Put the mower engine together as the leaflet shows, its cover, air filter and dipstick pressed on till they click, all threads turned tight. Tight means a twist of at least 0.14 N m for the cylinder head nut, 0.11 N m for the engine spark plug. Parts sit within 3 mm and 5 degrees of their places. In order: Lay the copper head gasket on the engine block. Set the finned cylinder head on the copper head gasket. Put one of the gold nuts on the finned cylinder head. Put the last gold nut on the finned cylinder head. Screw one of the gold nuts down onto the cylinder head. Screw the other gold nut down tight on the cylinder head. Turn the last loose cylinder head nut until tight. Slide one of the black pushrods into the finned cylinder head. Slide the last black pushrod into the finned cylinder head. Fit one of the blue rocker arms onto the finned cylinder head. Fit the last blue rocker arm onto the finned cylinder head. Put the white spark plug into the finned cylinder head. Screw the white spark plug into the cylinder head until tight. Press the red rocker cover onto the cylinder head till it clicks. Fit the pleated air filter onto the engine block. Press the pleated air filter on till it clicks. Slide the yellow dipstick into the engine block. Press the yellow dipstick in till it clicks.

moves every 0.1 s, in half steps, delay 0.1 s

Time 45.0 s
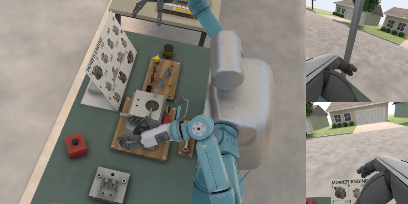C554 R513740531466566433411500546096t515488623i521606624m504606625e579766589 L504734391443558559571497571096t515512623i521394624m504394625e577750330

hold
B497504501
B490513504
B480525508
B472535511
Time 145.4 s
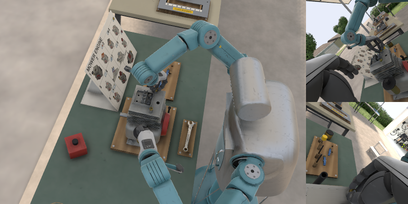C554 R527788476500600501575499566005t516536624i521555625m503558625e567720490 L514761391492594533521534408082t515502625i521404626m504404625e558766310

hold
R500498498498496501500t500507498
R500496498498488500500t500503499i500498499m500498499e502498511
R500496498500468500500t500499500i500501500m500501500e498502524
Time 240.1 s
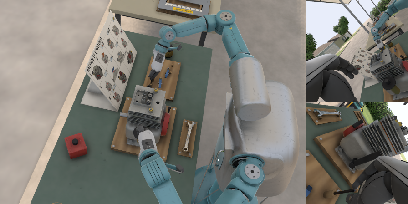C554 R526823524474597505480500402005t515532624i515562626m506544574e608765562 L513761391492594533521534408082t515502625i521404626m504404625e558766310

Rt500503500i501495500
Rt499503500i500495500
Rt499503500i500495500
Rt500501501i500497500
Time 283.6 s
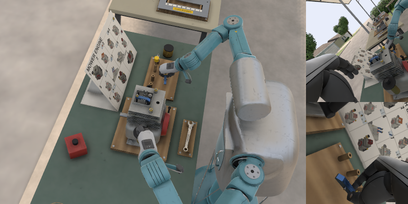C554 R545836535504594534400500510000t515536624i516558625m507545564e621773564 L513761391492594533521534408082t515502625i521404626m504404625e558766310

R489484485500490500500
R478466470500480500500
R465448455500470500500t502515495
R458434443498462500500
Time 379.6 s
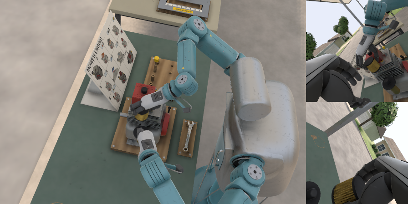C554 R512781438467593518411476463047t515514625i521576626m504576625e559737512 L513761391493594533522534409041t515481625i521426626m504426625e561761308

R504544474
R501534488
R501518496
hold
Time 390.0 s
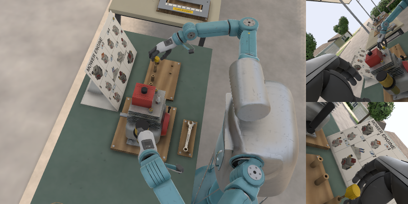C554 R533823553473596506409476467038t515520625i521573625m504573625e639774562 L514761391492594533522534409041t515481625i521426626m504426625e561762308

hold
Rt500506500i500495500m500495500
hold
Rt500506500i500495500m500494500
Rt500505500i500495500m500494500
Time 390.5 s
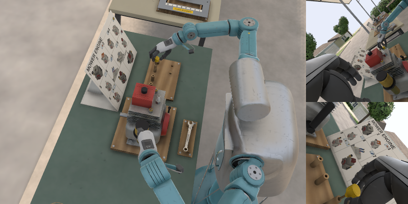C554 R533823553473596506409476467029t515525625i521569625m504569625e639774562 L513761391492594533522534409041t515481625i521426626m504426625e561762308

Rt500505500i500495500m500494500
Rt500505500i500495500m500494500
Rt500502500i500499500m500499500
Rt500507498i500497499m500498499
Rt501512496i499494498m500497498
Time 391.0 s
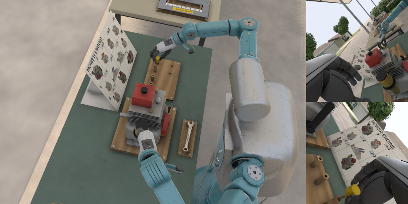C554 R533823553473596506409476467021t515528625i521565626m504564626e639774562 L514761391492594533522534409041t515481625i521426626m504426625e561762308

Rt501514495i499492497m501495497
R498492500t501513496
R499480498t501513496i500491497m501494498
R500464498t500512498i500493499m500495499
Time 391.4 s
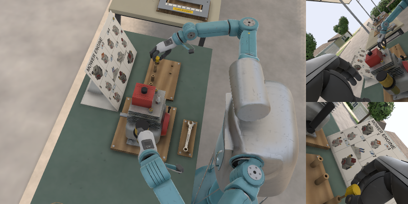C554 R533823553473596506409476467019t515529624i521564625m504564625e639774562 L513761391493594533522534409041t515481625i521426626m504426625e561762308

R500448500t500510498i500494499m500496499
R500444500
R500448500
R500456500
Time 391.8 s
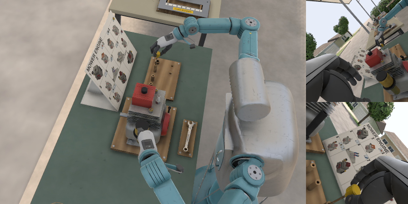C554 R533813553473596506409476467020t515529625i522564625m504564626e639773562 L514760391492594533522534409041t515481625i521426626m504426625e561762308

R500466500
R500480500
R500492500
hold
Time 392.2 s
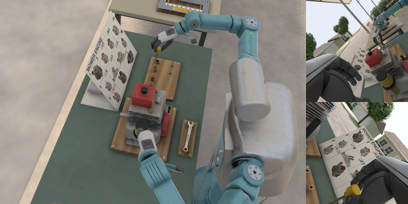C554 R533805553473596506409476467020t515529625i522564625m504564626e639773562 L513761391492594533522534409041t515481625i521426626m504426625e561762308

hold
R495490478
R490478455500500498500
R486468431
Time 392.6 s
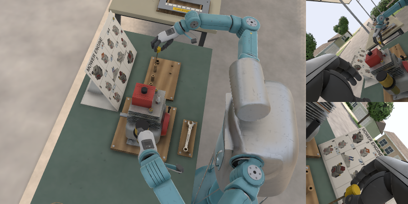C554 R533804551472596506409476467020t515529625i522564625m504564626e638772563 L514760391492594533522534409041t515481625i521426626m504426625e561762308

R481460413499500498500
R480456401499500496500
R480452395499500496500t501511497m500495498e427480503
R478450394t501513496i499493498e419470502
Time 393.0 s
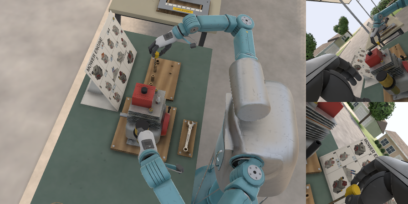C554 R529796533475597505408478467020t515529625i522564625m504564626e629771564 L514760391492594533522534409041t515481625i521426626m504426625e561762308

R478450394499500498500t502514496i499492497m500494498
R480456401e414462488 Le498500500
R482462411499498498500e422460484
R485466425499498498500t501514496e432466482
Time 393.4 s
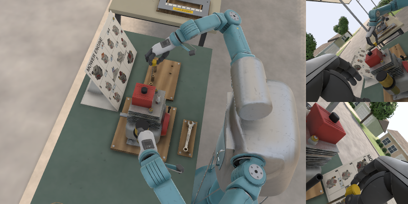C554 R525786510477597505408480467019t516529624i521564625m504563625e610764563 L513761391493594533522534409041t515481625i521426626m504426625e562761308

R488474438499500498500t500512497i500493499m501496499e443472478
R490486455t500510498i500495499e459478482
R493496468498500500500
R498500483i499494498
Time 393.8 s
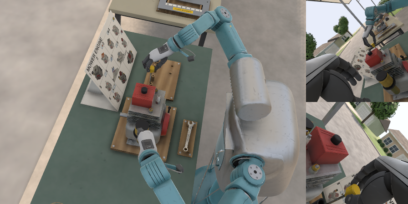C554 R522780497478598505408481467019t516529625i522564625m504564626e598757558 L513761391493594533522534409041t515481625i521426626m504426625e561761308

Rt500510497
R500500500
hold
R500502500500500498500
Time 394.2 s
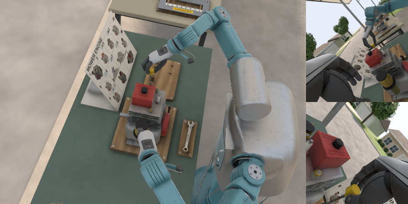C554 R522780494479598504408481467020t516529625i521564625m504563626e596757558 L514760391492594533522534409041t515481625i521426626m504426625e561761308

R500512500502500499500
R498522500505500497500
R498534501505500497500
R500544502
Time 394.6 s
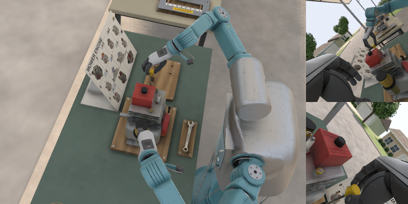C554 R522783494480598506407483466020t516529625i521564625m504563626e595757558 L514761391492594533522534409041t515481625i521426626m504426625e561761308

R500558500
R500568500
R500564500
R500552500
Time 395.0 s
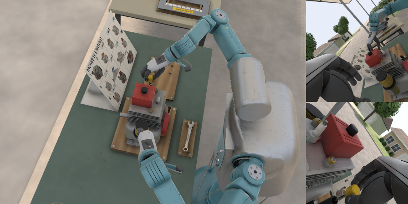C554 R521795494481598507407484466020t516529625i521564625m504563626e596762558 L514761391492594533522534409041t515481625i521426626m504426625e561761308

R500536500
R500526500
R500518500
R500516500
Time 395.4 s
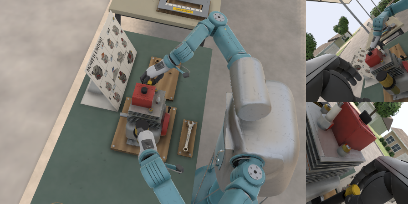C554 R521803494480598507407484466020t516529625i521564625m504563626e596766559 L513761391492594533522534409041t515481625i521426626m504426625e561761308

R500510500e502494500
Re502492500
Rt499511497i500495499
hold
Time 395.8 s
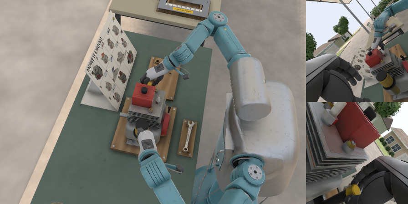C554 R521806494480598507407484466019t516529625i521564625m504563626e596765559 L514761391492594533522534409041t515481625i521426626m504426625e561761308

Rt499508498i500496499m500497499
Rt500503500i500499500m500499500
Rt500499500i499500500m500501500
Rt500499500i500501500
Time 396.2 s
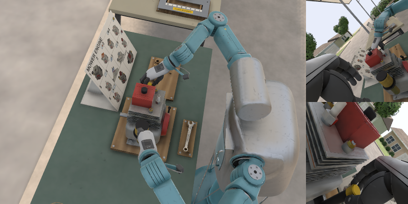C554 R521806494480598507407484466020t516528625i522564625m504563626e596765559 L514761391492594533522534409041t515481625i521426626m504426625e561761308

Rt500498500i500502500m500502500
Rt500498500i500503500m500503500
Rt500495500i500506500m500507500
Ri500504500
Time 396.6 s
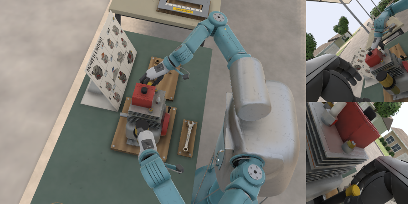C554 R521806494480598507407484466025t516526625i521566625m504566626e596765559 L513761391493594533522534409041t515481625i521426626m504426625e561761308

Rt500498500m500503500
hold
R500496500
R500482500i500501500
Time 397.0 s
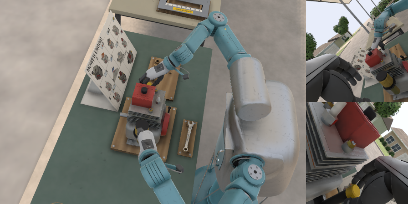C554 R521806494481598507407484466033t516523625i521570625m504571626e596765559 L513761391492594533522534409041t515481625i521426626m504426625e561761308

R498468500500502498500
R494466501497508493500
R488472499494514490500
R482484500493520488500
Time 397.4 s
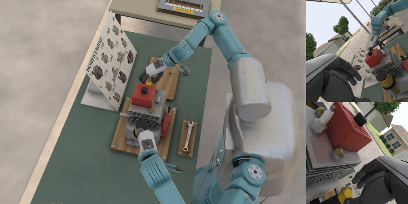C554 R521799494484598506406486470033t516523625i521571626m504571626e595763558 L514760391492594533522534409041t515481625i521426626m504426625e561761308

R479494501493524486500
R479498501493524488500
R484500500492520490500
R488500499494514490500
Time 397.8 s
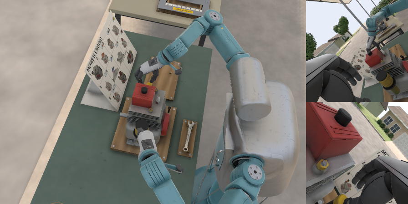C554 R517798494494600502401494487033t516523625i521571626m504571626e589761555 L513761391492594533522534409041t515481625i521426626m504426625e561761308

R490500500497510493500
hold
R500500502500502500500
hold
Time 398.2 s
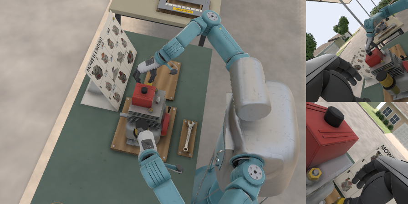C554 R515798494498600500400498493033t516523625i521571626m504571626e586760553 L513761391492594533522534409041t515481625i521426626m504426625e561761308

R500500500
hold
R498506500
R496512501
R498516501
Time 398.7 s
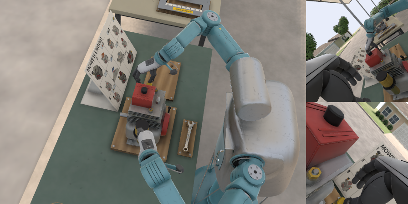C554 R515799494498600500400498494033t516523625i521571626m504571626e586760553 L514761391492594533522534409041t515481625i521426626m504426625e561761308

R500520500
R500520500
R500524500
R500526502
